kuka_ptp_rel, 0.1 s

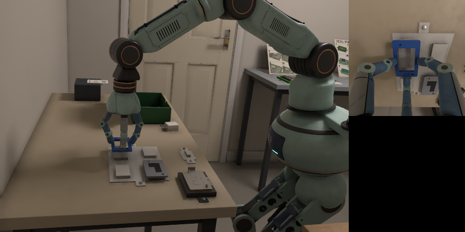R joints -20 50 63 -4 58 -136, 584 226 52, 1 0 -100, -93 37 -1, 51, tips 0 -34 146, 29 18 146, -28 16 146. Torso joints 249. Camera 519 1129 439, -8 -95 -32, -100 6 8

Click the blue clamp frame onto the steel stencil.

PTP_REL {A1 -1.34, A2 -1.64, A3 2.90, A4 -0.31, A5 -1.18, A6 1.56}
GRIP(35.9)
